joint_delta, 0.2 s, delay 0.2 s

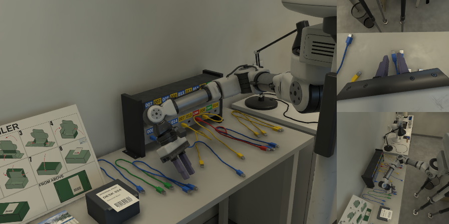R joints 31 80 -103 103 107 -98 -122, 566 145 817, -56 -15 -82, -26 97 0, 24. Torso joints 665. Camera -183 848 1457, 71 -60 -38, -65 -76 -3

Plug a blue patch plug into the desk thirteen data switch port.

R500492493495489505497500
